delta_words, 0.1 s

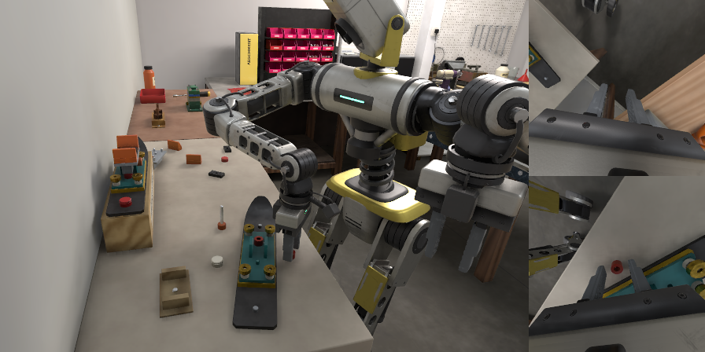R 79 492 664, 0 100 0, -38 0 -92, 40. L 265 298 402, 1 100 1, 75 0 -66, 34. Base. Camera 514, 1 42 91, 100 -3 0

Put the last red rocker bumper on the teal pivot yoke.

R down 7 tipaway 0 B500500500
